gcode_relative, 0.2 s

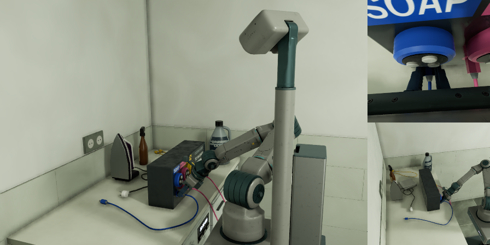R 407 -269 65, 63 1 -77, 2 -100 0, 20. Base. Camera -154 1057 698, 37 -91 -20, -93 -37 -2

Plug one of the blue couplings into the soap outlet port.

G91 G1 X0.5 Y-0.3 Z0.0 A0.0 B0.0 C0.0 S0.0
M100 (base) -0.4 0.0 0.0
